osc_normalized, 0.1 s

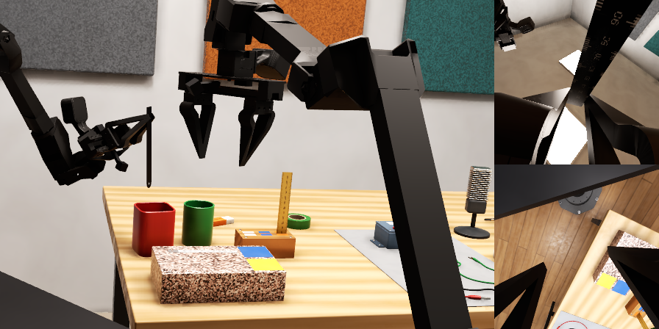R 289 -44 266, -4 -3 -100, 1 100 -3, 66. L 486 292 250, 23 -76 61, 96 29 0, 17. Camera -459 -618 451, 80 57 -21, 59 -80 8

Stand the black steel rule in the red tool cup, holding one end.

[0.000, 0.000, 0.000, 0.000, 0.000, 0.000, -1.00, 0.000, 0.000, 0.000, 0.000, 0.000, 0.000, 0.79]
